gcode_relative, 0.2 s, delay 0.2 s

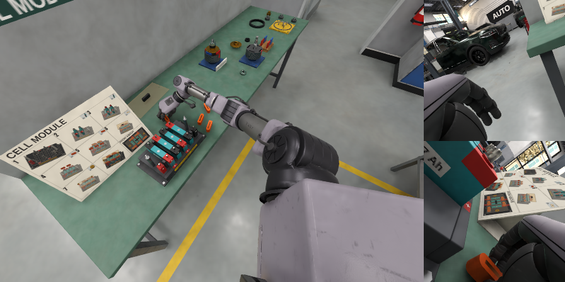R 537 -581 826, 38 2 -92, 60 76 26, 15, tips 15 32 124, 22 61 125, 5 61 125, -11 40 59, -27 38 55. L 229 276 798, 30 -14 -94, -95 -10 -29, 42, tips 15 -18 124, 23 -75 125, 5 -75 125, -13 -76 122, -34 -76 109. Base. Camera 173 -66 1527, 10 -51 -86, -98 -19 0

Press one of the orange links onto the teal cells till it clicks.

T1 G91 G1 X-0.1 Y-0.3 Z10.6 A0.0 B0.0 C0.0 S0.3
T1 M100 (thumb) -0.4 -1.6 1.0
T1 M100 (index) 0.0 1.1 0.4
T1 M100 (middle) 0.0 1.6 0.5
T1 M100 (ring) -0.1 0.4 -0.9
T1 M100 (little) -0.1 0.3 -1.3
T2 G91 G1 X0.0 Y0.0 Z0.0 A0.0 B0.0 C0.0 S42.0
